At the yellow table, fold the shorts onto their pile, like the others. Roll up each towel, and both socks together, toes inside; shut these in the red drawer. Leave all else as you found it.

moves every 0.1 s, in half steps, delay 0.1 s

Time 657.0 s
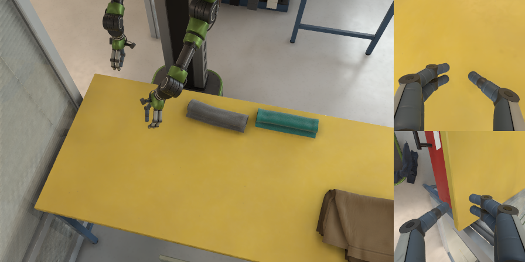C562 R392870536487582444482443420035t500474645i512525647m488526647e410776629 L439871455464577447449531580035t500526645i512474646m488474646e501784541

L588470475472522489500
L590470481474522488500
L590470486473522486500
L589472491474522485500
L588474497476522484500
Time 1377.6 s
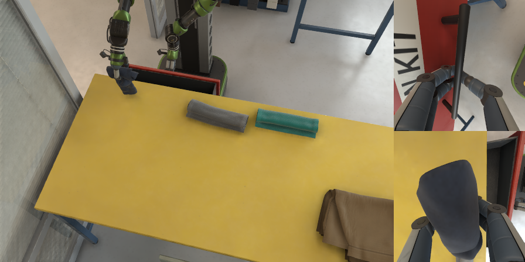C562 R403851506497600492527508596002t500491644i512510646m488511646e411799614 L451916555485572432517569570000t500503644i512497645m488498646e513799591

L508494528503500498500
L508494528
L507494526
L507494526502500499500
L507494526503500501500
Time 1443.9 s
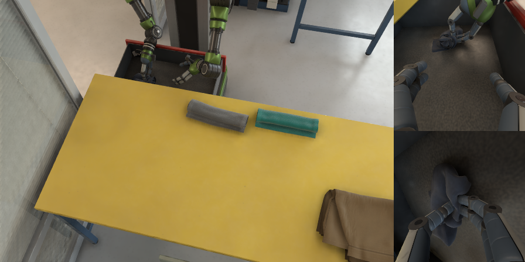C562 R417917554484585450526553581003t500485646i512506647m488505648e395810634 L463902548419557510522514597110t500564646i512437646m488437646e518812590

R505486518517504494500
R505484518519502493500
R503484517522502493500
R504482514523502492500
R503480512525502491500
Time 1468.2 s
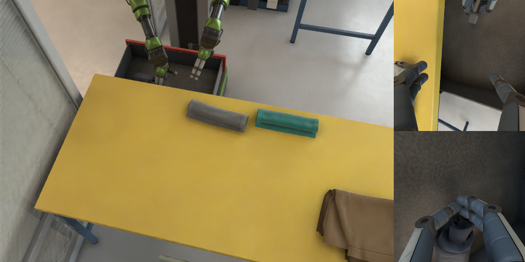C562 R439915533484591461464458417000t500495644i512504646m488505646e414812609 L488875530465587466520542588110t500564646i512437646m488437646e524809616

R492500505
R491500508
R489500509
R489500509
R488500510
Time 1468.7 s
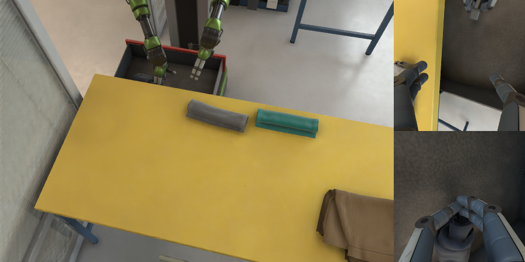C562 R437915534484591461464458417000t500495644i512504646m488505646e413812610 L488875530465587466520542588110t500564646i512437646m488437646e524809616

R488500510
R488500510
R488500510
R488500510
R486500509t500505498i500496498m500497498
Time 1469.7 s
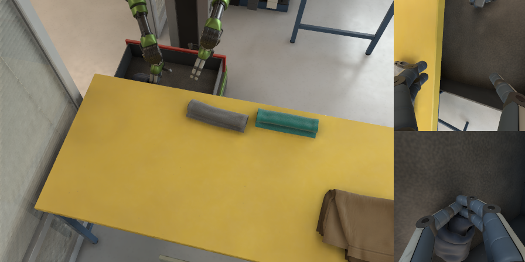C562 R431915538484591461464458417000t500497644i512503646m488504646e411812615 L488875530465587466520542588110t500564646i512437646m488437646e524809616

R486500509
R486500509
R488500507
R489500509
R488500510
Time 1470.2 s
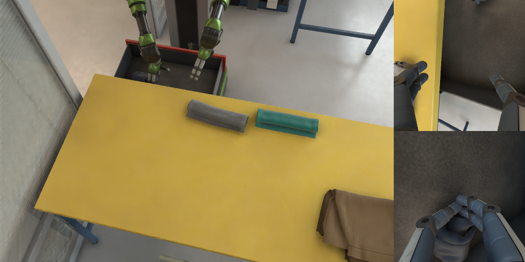C562 R429915539484591461464458417000t500497644i512503646m488504646e411812617 L488875530465587466520542588110t500564646i512437646m488437646e524809616

R488498510
R486498509
R486500509
R486500509
R488500510
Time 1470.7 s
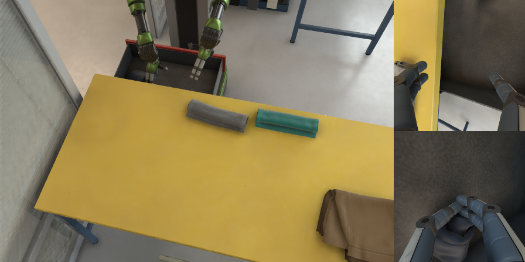C562 R426915541484591461464458417000t500497644i512503646m488504646e410812619 L488875530465587466520542588110t500564646i512437646m488437646e524809616

R488500510
R486500509
R488500507
R488498507
R486498509
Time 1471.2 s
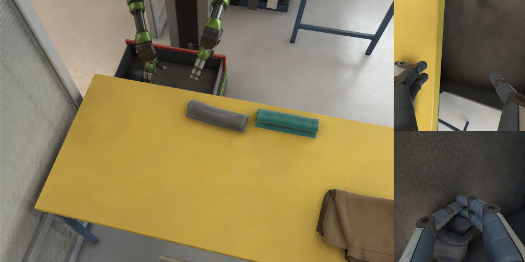C562 R423915542484591461464458417000t500497644i512503646m488504646e410812621 L488875530465587466520542588110t500564646i512437646m488437646e524809616

R486498509
R486500509
R489500509
R489500509
R490500506
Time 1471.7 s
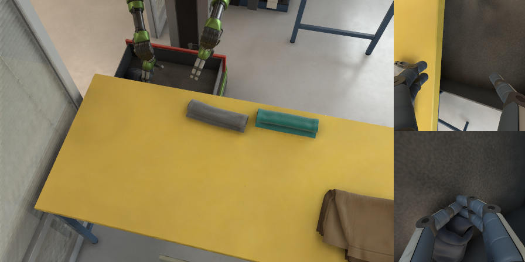C562 R421915544484591461464458417000t500497644i512503646m488504646e409812623 L488875530465587466520542588110t500564646i512437646m488437646e524809616

R490500506
R492498505
R493498504
hold
R497500502
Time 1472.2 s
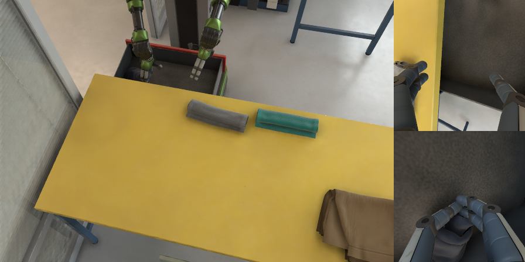C562 R419915545484591461464458417000t500497644i512503646m488504646e409812624 L488875530465587466520542588110t500564646i512437646m488437646e524809616

hold
R499500503
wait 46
R498498501
R497498502
R495500503
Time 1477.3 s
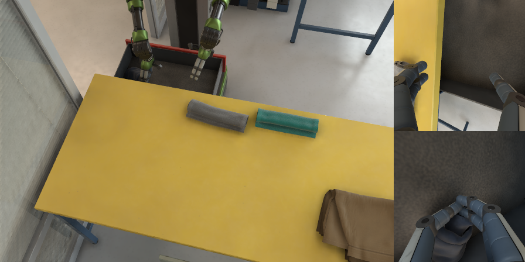C562 R419915545484591461464458417000t500497644i512503646m488504646e409812624 L488875530465587466520542588110t500564646i512437646m488437646e524809616

R492500505
R490500506
R490498506
R490498506
R490498506
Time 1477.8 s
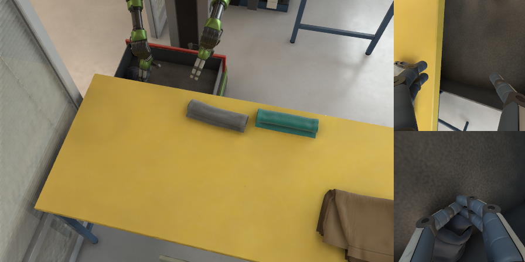C562 R417915546484591461464458417000t500497644i512503646m488504646e409812626 L488875530465587466520542588110t500564646i512437646m488437646e524809616

R490500506
R490500506
R490500506
R490498506
R492498505
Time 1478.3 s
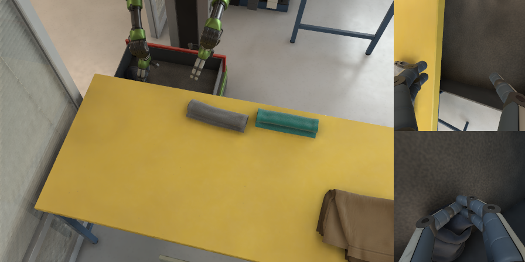C562 R414915547484591461464458417000t500497644i512503646m488504646e410812627 L488875530465587466520542588110t500564646i512437646m488437646e524809616

R492500505
R493500504
R493500504
hold
hold
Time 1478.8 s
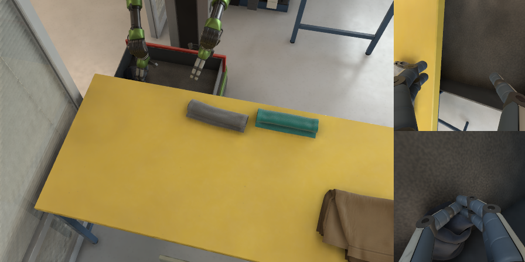C562 R413915547484591461464458417000t500497644i512503646m488504646e410812628 L488875530465587466520542588110t500564646i512437646m488437646e524809616

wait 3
R504500500i500495497m500496498
R508500497t500497499i500503499m500503499
R516498495t500483502i500516501m500516501
R520498494t500476502i500520501m500523501
R526496493t500479501i500521501m500520501
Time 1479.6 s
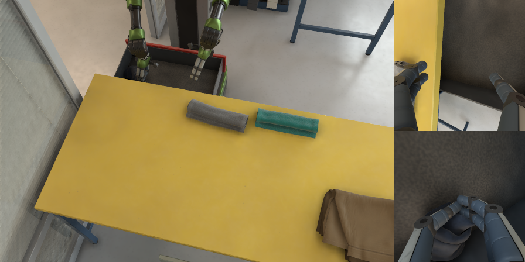C562 R414915547484591461464458417006t500488645i512511646m488512646e409812627 L488875530465587466520542588110t500564646i512437646m488437646e524809616

R528496492
R530494491
R528492492t500498500
R526492493m500501500
R525490494
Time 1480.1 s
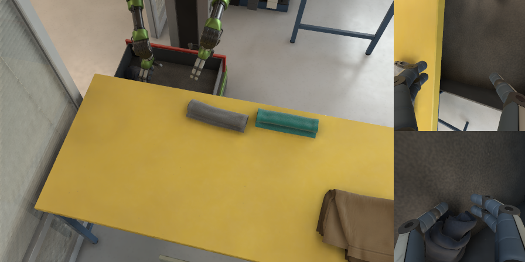C562 R420914545484591461464458417039t500471645i512528647m488527647e409812625 L488875530465587466520542588110t500564646i512437646m488437646e524809616

R521488496500498500500
R521484496
R519480497
R519478497500498500500
R518474495500496500500
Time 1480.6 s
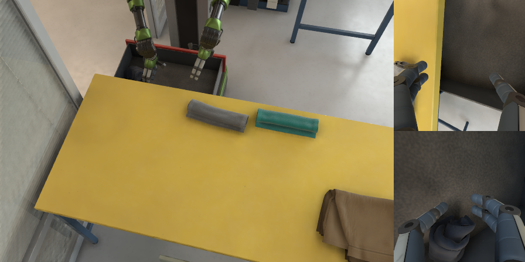C562 R424912544484591461465458416039t500471645i512528647m488528647e409812625 L488875530465587466520542588110t500564646i512437646m488437646e524809616

R517472497500494500500
R515468498500494500500
R513466499500494500500
R513462499500494500500
R511460498500494500500
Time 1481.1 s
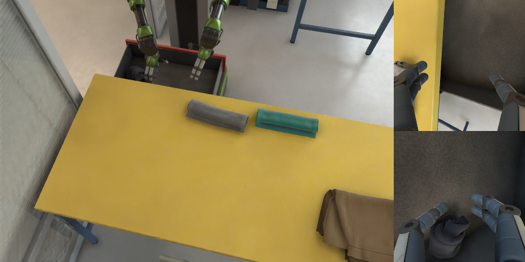C562 R428906543485591460468458415039t500471645i512528647m488528647e408812626 L488875530465587466520542588110t500564646i512437646m488437646e524809616

R509462499500494500500
R504468500
R503474501500496500500
R503480501
hold
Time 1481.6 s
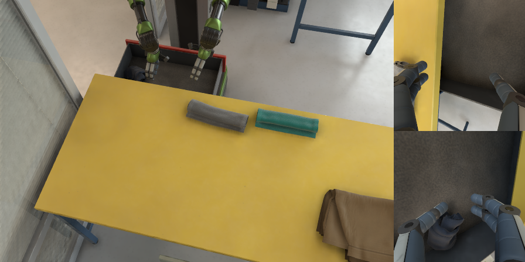C562 R429899543487591460471458414039t500471645i512528647m488528647e407812628 L488875530465587466520542588110t500564646i512437646m488437646e524809616

hold
hold
hold
R500496500 L500496500
R498484501e500490500 L500484500e500490500
R498468501e500472500 L500468500e500472500
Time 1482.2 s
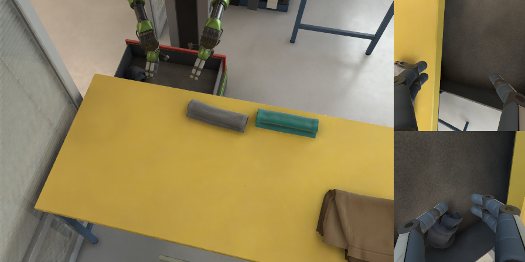C562 R430897543487591460472458414039t500471645i512528647m488528647e407811628 L488874530465587466520542588110t500564646i512437646m488437646e524809616

R499450503e499456503 L501450502e500456500
R501436502e499448503 L501436502e500448500
R501436502e499446503 L501436502e500446500
R501440502e500446500 L501440502e500446500
R501444502e500446500 L499444503e500446500
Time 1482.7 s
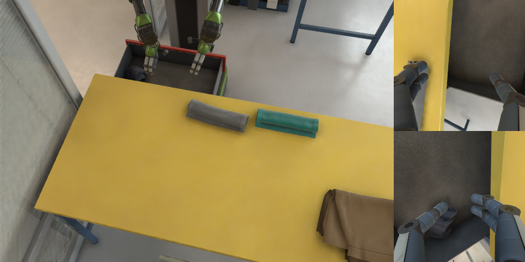C562 R430886543487591460472458414039t500471645i512528647m488528647e407804629 L488863530465587466520542588110t500564646i512437646m488437646e524801616

R500446500e500446500 L499446503e500446500
R500446500e500446500 L498446501e500446500
R500446500e500446500 L500448500e499446498
R501454502e501446497 L500454500e499446498
R499468503e501454494 L501468502e499454498
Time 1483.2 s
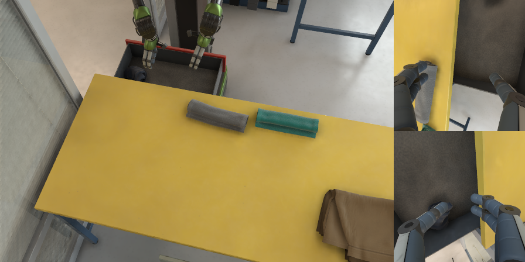C562 R430874543487591460472458414039t500471645i512528647m488528647e407790629 L488851530465587466520542588110t500564646i512437646m488437646e524787616

hold
hold
R500498500
hold
hold
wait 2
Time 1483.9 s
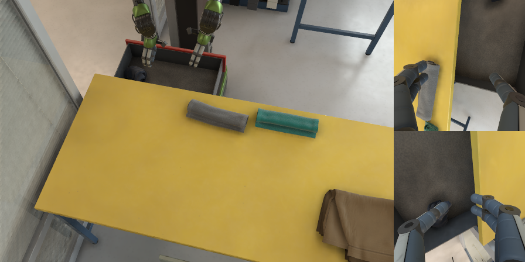C562 R430872543487591460472458414039t500471645i512528647m488528647e407787628 L488850530465587466520542588110t500564646i512437646m488437646e524784616

B502506500
B506515500
B510526500
B513536500
B517546500
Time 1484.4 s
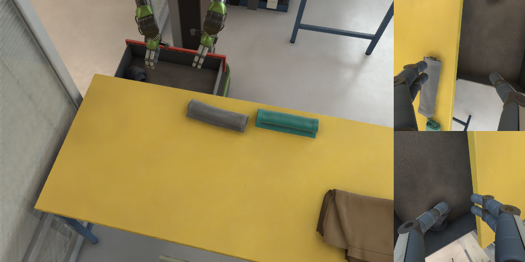C562 R436872539487591460472458414039t500471645i512528647m488528647e412787625 L494849526466587466520543588110t500564646i512437646m488437646e529784613

B520553500
B522557500
B522560500
B523562500
B523561500
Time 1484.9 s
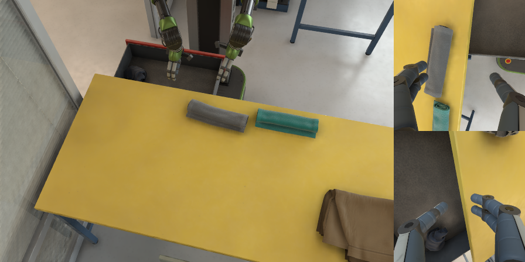C562 R463872520487591460472458414039t500471645i512528647m488528647e438787608 L522850507465587466520542588110t500564646i512437646m488437646e555784596

B522559500
B520554500
B518548500
B515540500
B511531500
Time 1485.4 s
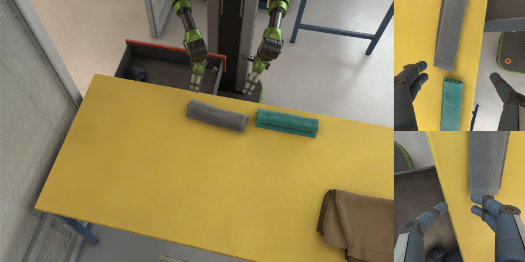C562 R492872502487591460472458414039t500471645i512528647m488528647e469787587 L551850488465587466520542588110t500564646i512437646m488437646e586784575

B508521500
B504510500
hold
hold
R497498502i500499500 L494500502501500497500t500495499i500506500m500506500 B500500500
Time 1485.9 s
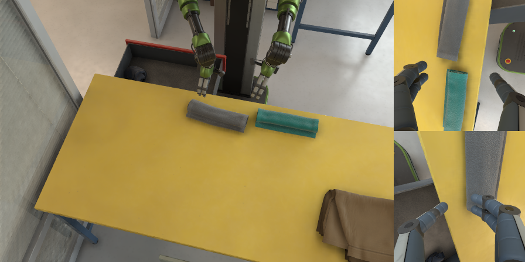C562 R496872499487591460472458414039t500471645i512528647m488528647e474787584 L555849485465587466520542588110t500564646i512437646m488437646e591784572

R499496498502500499500t500504499i500496499m500497499 L493504497502500496500t500489499i500513500m500513500
R500496493504500500500t500503500i500497500m500497500 L491508489504500495500t500489499i500513500m500513500
R499494491506500498500i500498500m500498500 L485512488505502492500t500488500i500512500m500512500
R496494493508500497500 L479514485505502490500t500487500i500513500m500512500
R491494494508502497500 L473516487504502488500t500487500i500513500m500512500
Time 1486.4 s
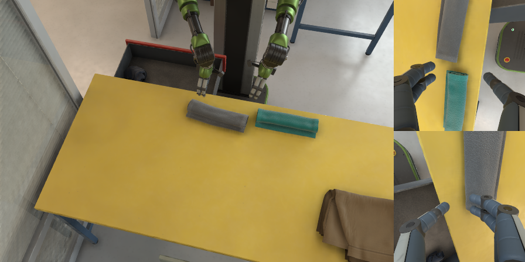C562 R496871498488592463472461413034t500474645i512525647m488525646e474787582 L553851484469590468522539589077t500548645i512454646m488454646e591785567

R489492493510502496500 L469518484506500487500t500488500i500512500m500512500
R489492490510502496500 L467520485508500486500t500488500i500512500m500512500
R491492489510500496500 L468522483508502486500t500488500i500512500m500512500
R492494491510500496500 L469524481508502486500t500499500i500501500m500501500
R494494490510500496500 L472524482508502486500t500493499i500506499m500506499
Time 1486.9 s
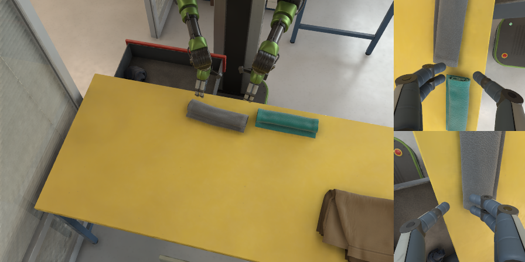C562 R494870496490595469470467410034t500474645i512525647m488525646e476787578 L546856480478594473527532591044t500531645i512470647m488470647e589787557

R493496493510502496500 L473522484509502487500t500497500i500503500m500503500
R492496491510502496500 L474522485507502489500t500496500i500505500m500505500
R492496491510500496500 L475522487507502489500t500498500i500501500m500501500
R493496493508500497500 L479524489505500490500t500488497i500509498m500509498
R496496493508500497500 L482524490505500490500t500498500i500501500m500502500
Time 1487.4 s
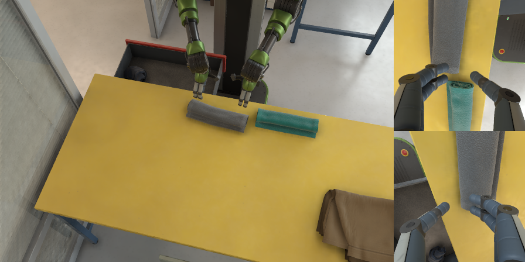C562 R492869494492597475469474409034t500474645i512525647m488525646e477787574 L541861477486597478530525592037t500527645i512474646m488473646e585787548

R496496493508500497500 L485524491505500490500t500493498i500507499m500507499
R496498493508500497500 L486522490505500492500t500505502i500497501m500498501
R496500493508500497500 L489524493505500492500
R497500492506500498500 L490524492503500493500
R498500494506500498500 L494524494503500493500
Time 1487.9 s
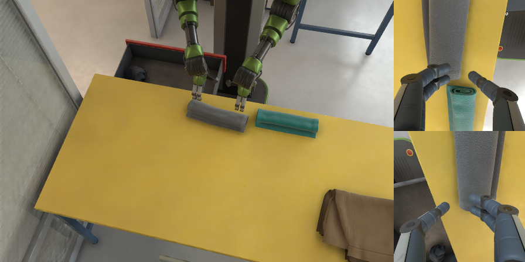C562 R491869492494598481468480407034t500474645i512525647m488525646e478787568 L538867474493598482532519593033t500526646i512475646m488476646e580787540

R497502495506500498500 L496524493504500495500
R498508494508500497500 L498524497505500497500
R498516494 L500522496505500497500
R498524497505500497500 L501524497506500498500
R499526498 L499522498
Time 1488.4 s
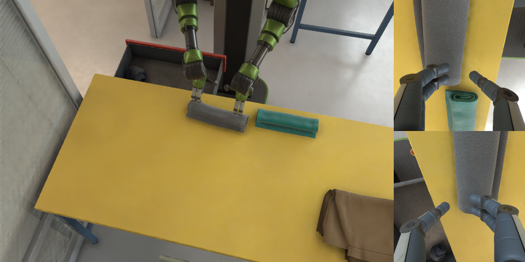C562 R491871491495599486468485406034t500474645i512525647m488525646e478787565 L538871473496599485532515593034t500526646i512475646m488476646e577786535

R500524500 L500520500
R501520502 L501518502
R501514502 L501514502
R501512502 L500512500
R501508502 L498508501
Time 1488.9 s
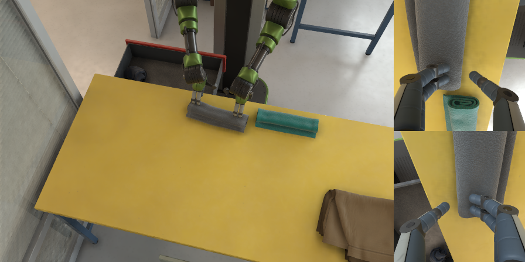C562 R491876490496599486468486406034t500474645i512525647m488525646e478787562 L538876473495599487532514594034t500526646i512475646m488476646e576786532

R501506502 L499506503
hold
hold
L501500502
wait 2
Rm500499501
hold
Lm500499501
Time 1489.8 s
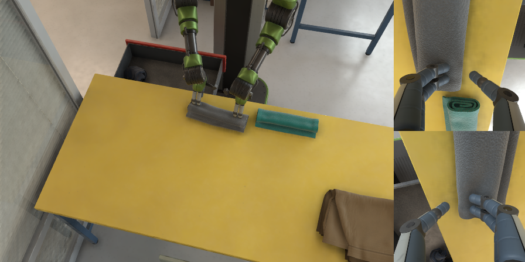C562 R491877490496599486468486406034t500474645i512525647m488525647e479787561 L538877473495599487532514594034t500526646i512475646m488475646e576786532

L503500501
hold
Ri500499500
Rm500500499
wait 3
Li500500501m500500499
hold
hold
R500500500 Li500501500
hold
hold
